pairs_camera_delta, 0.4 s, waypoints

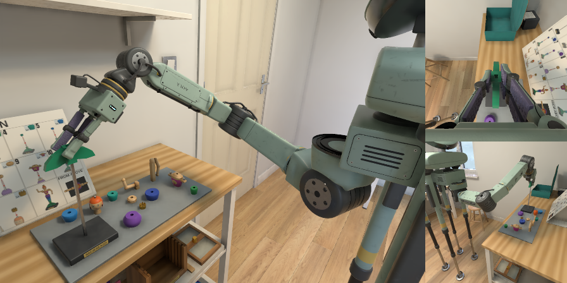R -310 15 525, -49 83 -27, -77 -28 57, 17. Base. Camera 498, 5 -92 -39

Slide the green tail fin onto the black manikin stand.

position x=-6 y=+125 z=+53 grip=-7 | base forward=+0 left=+0 turn_left=+0.0
